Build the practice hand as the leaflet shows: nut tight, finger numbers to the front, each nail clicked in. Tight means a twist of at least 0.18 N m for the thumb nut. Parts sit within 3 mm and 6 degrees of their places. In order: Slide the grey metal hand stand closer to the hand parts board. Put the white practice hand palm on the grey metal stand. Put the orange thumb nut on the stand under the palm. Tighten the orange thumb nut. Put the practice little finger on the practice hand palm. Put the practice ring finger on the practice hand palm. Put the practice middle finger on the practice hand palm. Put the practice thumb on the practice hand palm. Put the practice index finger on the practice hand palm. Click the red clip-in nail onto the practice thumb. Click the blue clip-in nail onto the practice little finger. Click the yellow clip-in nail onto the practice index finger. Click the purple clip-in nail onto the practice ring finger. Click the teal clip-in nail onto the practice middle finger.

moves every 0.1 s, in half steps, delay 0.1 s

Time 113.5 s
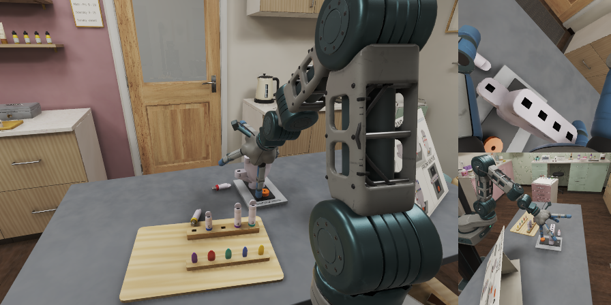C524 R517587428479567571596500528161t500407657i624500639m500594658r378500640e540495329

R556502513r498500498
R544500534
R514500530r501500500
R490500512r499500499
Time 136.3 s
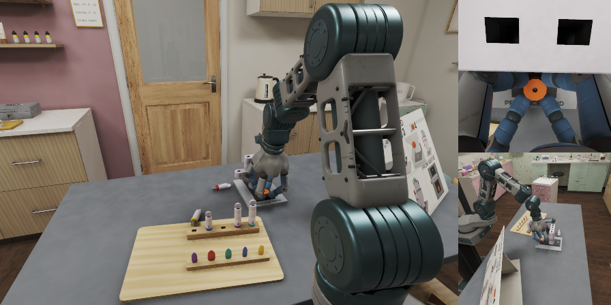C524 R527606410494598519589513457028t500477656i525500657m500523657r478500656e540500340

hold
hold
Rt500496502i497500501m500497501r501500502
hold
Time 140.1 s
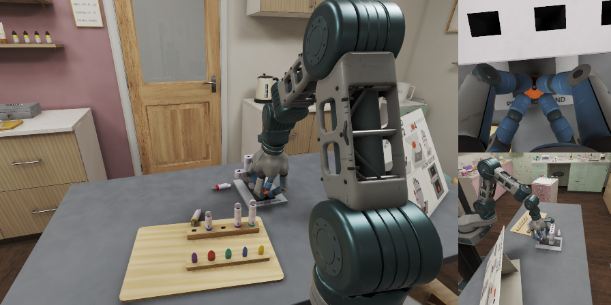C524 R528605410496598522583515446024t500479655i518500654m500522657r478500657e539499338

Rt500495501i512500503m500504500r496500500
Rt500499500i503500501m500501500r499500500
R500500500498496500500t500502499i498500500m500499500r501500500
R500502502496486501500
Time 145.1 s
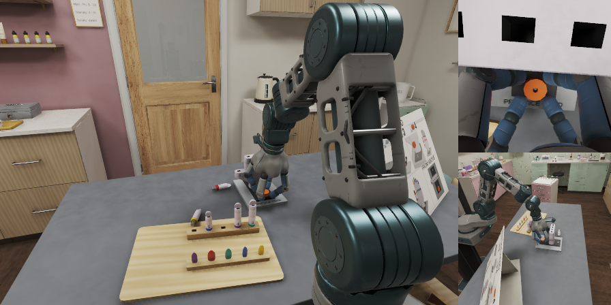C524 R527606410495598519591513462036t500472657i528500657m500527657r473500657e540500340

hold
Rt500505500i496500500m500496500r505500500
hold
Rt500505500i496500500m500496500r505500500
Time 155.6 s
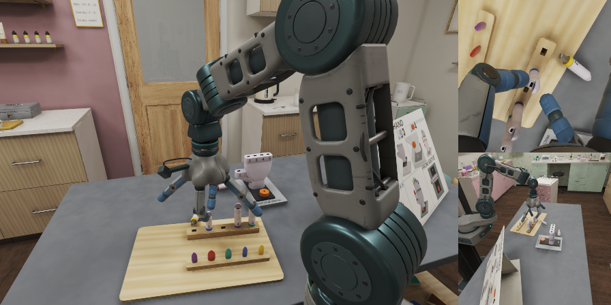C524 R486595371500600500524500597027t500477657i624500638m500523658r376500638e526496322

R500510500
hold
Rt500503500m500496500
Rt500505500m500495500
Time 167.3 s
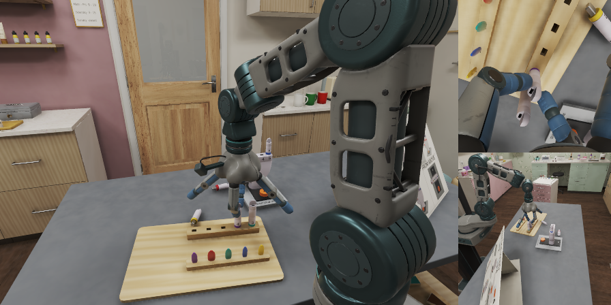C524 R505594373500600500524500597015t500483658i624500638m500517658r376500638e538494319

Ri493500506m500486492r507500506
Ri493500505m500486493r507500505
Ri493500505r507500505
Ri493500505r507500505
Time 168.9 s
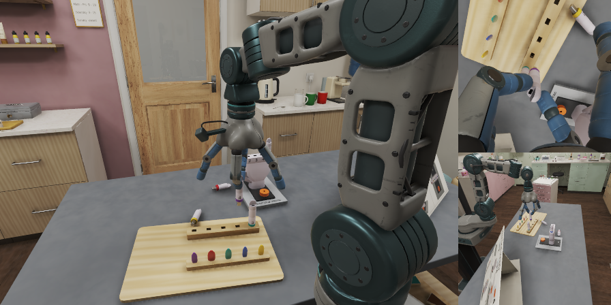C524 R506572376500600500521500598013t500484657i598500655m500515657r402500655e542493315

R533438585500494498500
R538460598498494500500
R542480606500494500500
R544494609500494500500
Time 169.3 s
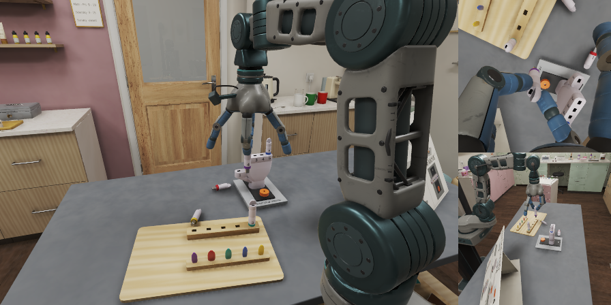C524 R512559392500600500517500599013t500484657i597500655m500515657r402500655e542495327

R542502608500494500500
R541508602500494500500
R538510590
R529512572502496502500
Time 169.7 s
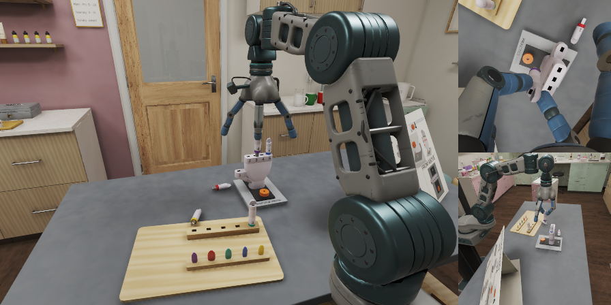C524 R521558414500600499513501599013t500484657i597500655m500515657r402500655e543503347

R521516553
R513514532502498500500
R507508515
hold
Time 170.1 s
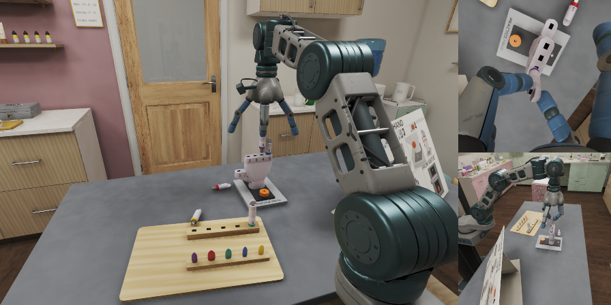C524 R526561426500600499510501599013t500484657i597500655m500515657r402500655e544511358

hold
hold
R500502500
R498504498
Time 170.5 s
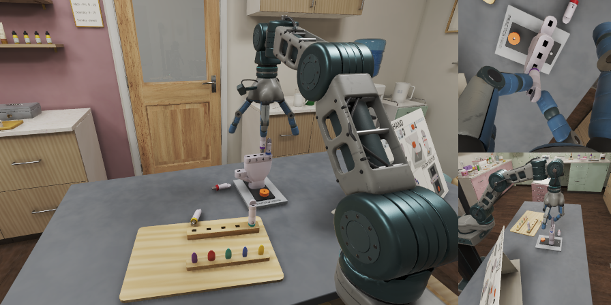C524 R526561426500600500510500599013t500484657i597500655m500515657r402500655e544511358

R498506498
R500506500
R500506500
R500506500
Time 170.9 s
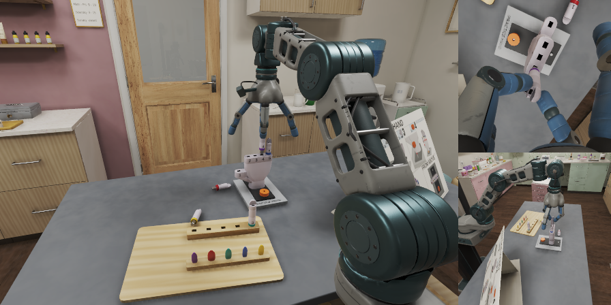C524 R526562426500600500510500599013t500484657i597500655m500515657r402500655e544511358

R500506500
R500506500
R500506500
R500508500500498500500
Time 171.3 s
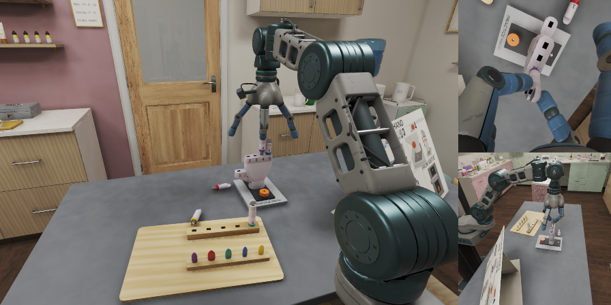C524 R526563426500600500510500599013t500484657i597500655m500515657r402500655e544511358

R500510500
R502510500
R502510500
R500510500
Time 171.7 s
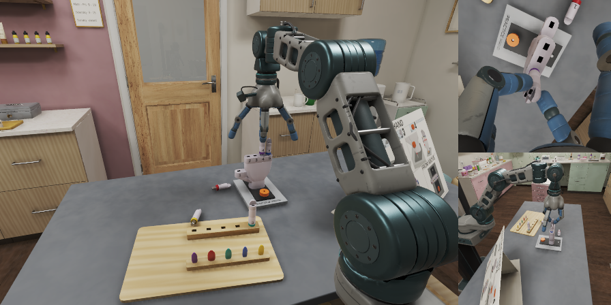C524 R526566426500600500510500600013t500484657i597500655m500515657r402500655e544510357

R498508500e501502504
Re501504504
hold
hold
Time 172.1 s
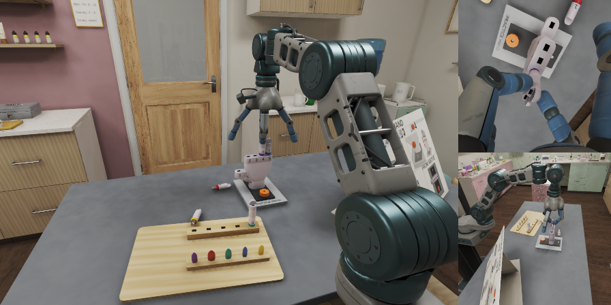C524 R526567426500600500510500600013t500484657i597500655m500515657r402500655e545510357

Rt500507497m500490495
Rt500502499m500497498
Rt500499500m500501500
Rt500497500m500503500
Rt500495500m500505500
Rt500493500i512500494m500507500r488500493
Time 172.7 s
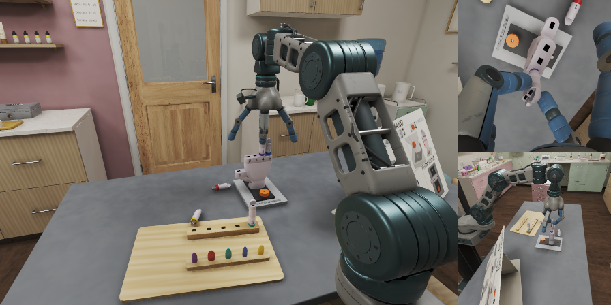C524 R526567426500600500510500600018t500481657i597500655m500518657r402500655e545510357

Rt500496500i518500490m500505500r485500491
Rt500498501i515500491r481500488
R502498500i514500490r485500490
R502492500i511500491r489500492
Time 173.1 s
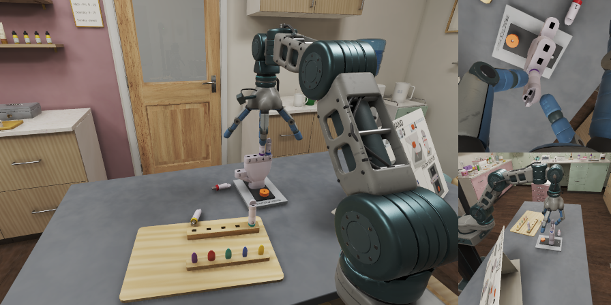C524 R526567426500600500510500600029t500476657i614500647m500524657r385500645e544510357

R500482500r494500495
R500468498500502500500i504500496r497500497
R499456494i502500498
R496442480500504500500
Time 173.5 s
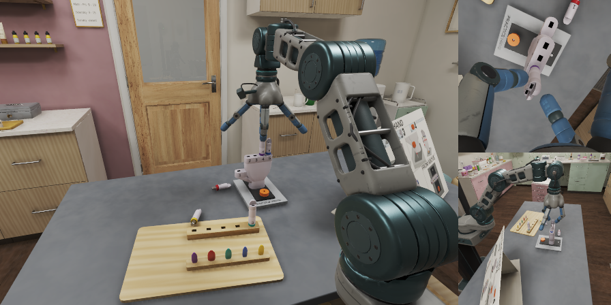C524 R526562426500600500510500599029t500476658i623500639m500524657r377500639e544511358

R491438463500504500500r499500499
R485450434500504500500
R480470410500506500500
R478490398500506500500
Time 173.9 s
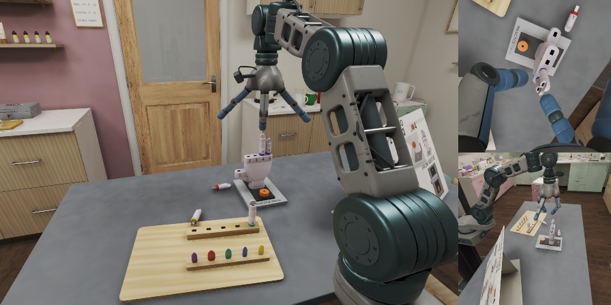C524 R523551416500600500513500599029t500476658i624500638m500524657r376500638e544506352

R477504396
R478518398498504500500
R478530400498506498500
R479546406498506498500
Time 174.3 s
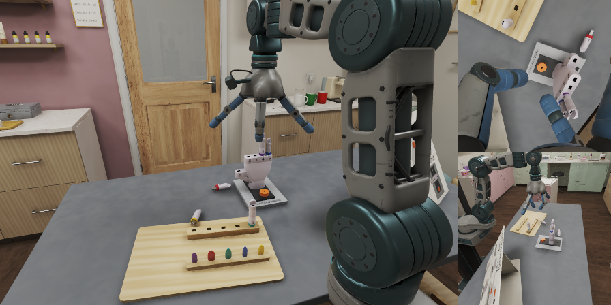C524 R519553395500600501517499599029t500476658i624500638m500524657r376500638e545496330

R482560418498506500500
R487574433498506500500
R487584447498506500500
R491582465498504500500
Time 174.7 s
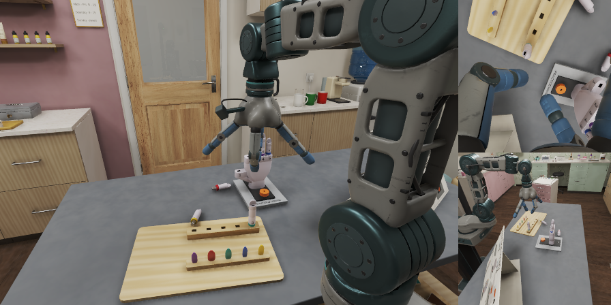C524 R515567379500600501522499598029t500476658i624500638m500524657r376500638e547493315

R496572480500504500500
R500558492
R499542496500502500500
R500522500
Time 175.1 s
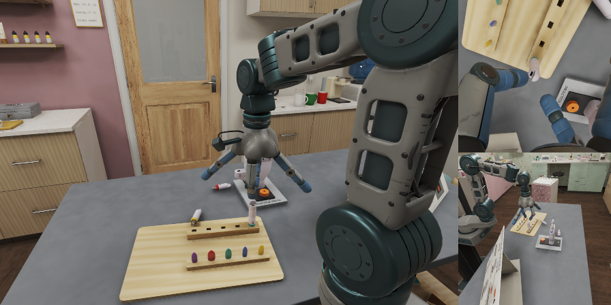C524 R514581375500600500524500597029t500476658i624500638m500524657r376500638e546493314

R500508500
hold
hold
hold
R502512500
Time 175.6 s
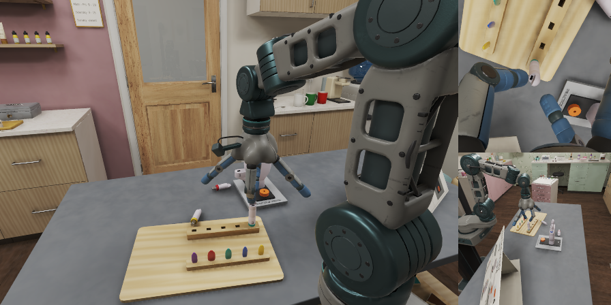C524 R514583375500600500524500597029t500476658i624500638m500524657r376500638e546493314

R502526500
R500534502
R500536500
R500530500
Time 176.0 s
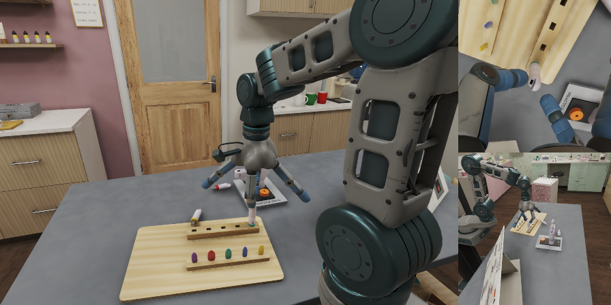C524 R514587375500600500524500597029t500476658i624500638m500524657r376500638e545494316

R500522500
hold
hold
hold
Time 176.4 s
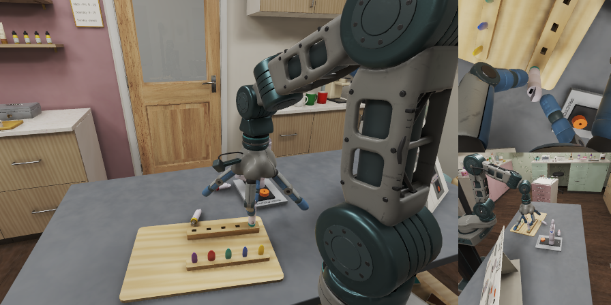C524 R514592375500600500524500597029t500476658i624500638m500524657r376500638e544494318

Rt500505500m500496501
hold
Rt500506500m500495500
Rt500506500m500494500
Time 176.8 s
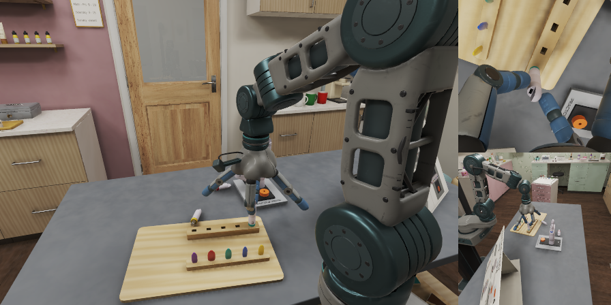C524 R514592375500600500524500597021t500480658i624500638m500521658r376500638e544494318

Rt500505500m500494500
Rt500501499m500499499
Rt500504497i499500501m500493496r501500501
R500502500t500508495i493500506m500488493r504500504
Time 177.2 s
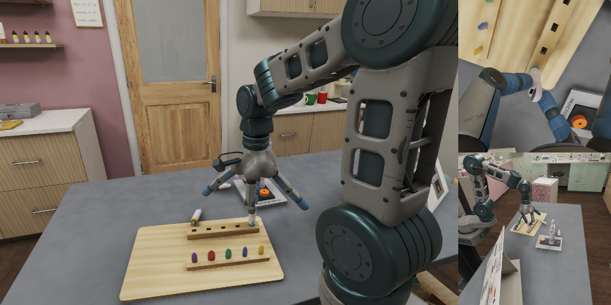C524 R514592375500600500524500597016t500483658i624500638m500518658r376500638e544494318

Rt500510495m500484492r507500506
Ri493500505r507500506
Ri493500505r507500505
Ri493500505r507500505
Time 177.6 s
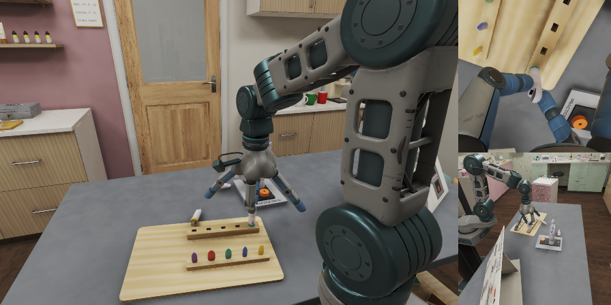C524 R514592375500600500524500597013t500484657i616500645m500517657r383500644e544494318

Ri493500505r507500505
Ri493500505r507500505
Ri493500504r507500505
R500498500i493500504r506500504
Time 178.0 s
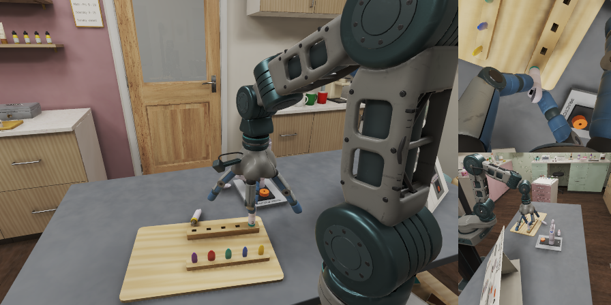C524 R514592375500600500524500597013t500484657i608500651m500517657r391500650e544494318

R500492500i493500504r503500502
R500484500i494500503r500500499
R500474500
R500468500i497500501r501500500
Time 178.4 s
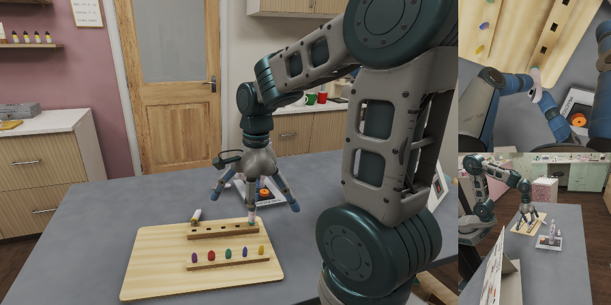C524 R514590375500600500524500597013t500484657i600500655m500517657r395500652e544494317

R502460500m500485492r506500503
R500452502498498500500r507500504
R502436508
R503422516500496500500
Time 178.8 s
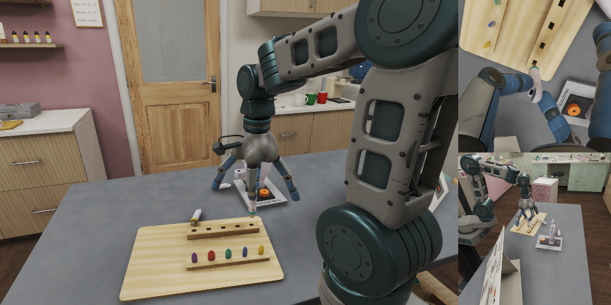C524 R514581375500600500523500597013t500484657i597500656m500517657r400500655e546493314

R504414530500496500500
R505412546500496500500
R508424570500496498500
R511442586500494498500
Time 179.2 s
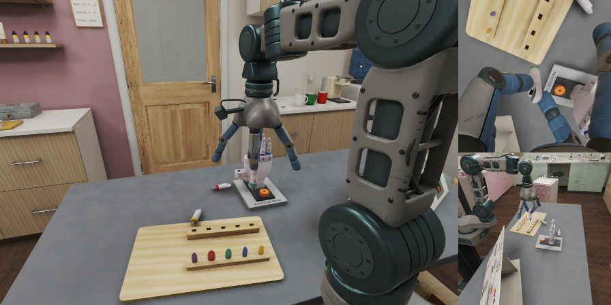C524 R515563382500600500521500598013t500484657i597500656m500517657r402500656e547493316

R511466598498494500500
R513484606
R516498609500498500500
R513504606502496500500
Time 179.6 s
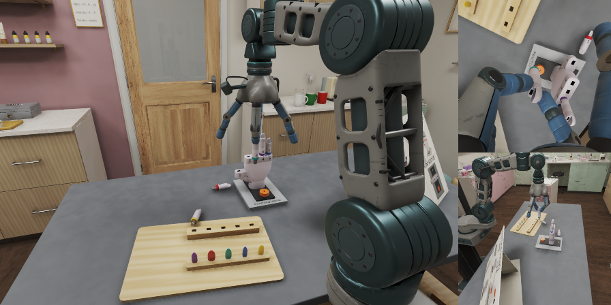C524 R518556403500600499518501598013t500484657i597500656m500517657r402500656e544497333

R511508594502496502500
R510510580502496502500
R508514562
R506518542
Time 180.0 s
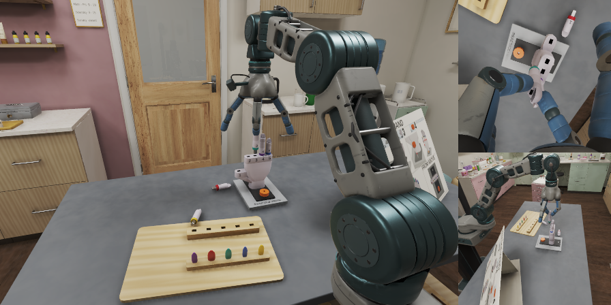C524 R520557421500600499515501599013t500484657i597500656m500517657r402500656e541507352

R502512522
R500504508500498500500
hold
hold
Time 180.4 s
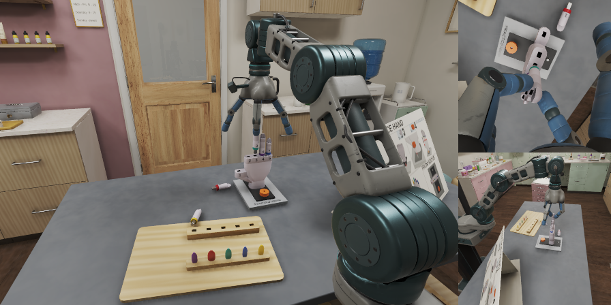C524 R520559425500600499514501599013t500484657i597500656m500517657r402500656e541512358

hold
R500502500
R500506500502500500500
R500508500
R500506500
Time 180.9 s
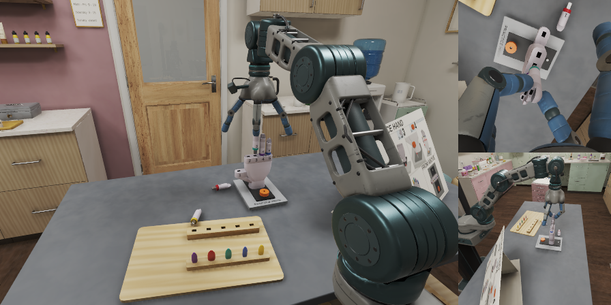C524 R520560425500600500514500599013t500484657i597500656m500517657r402500656e541512358

R500504500
R500506500
R500506500
R500506500
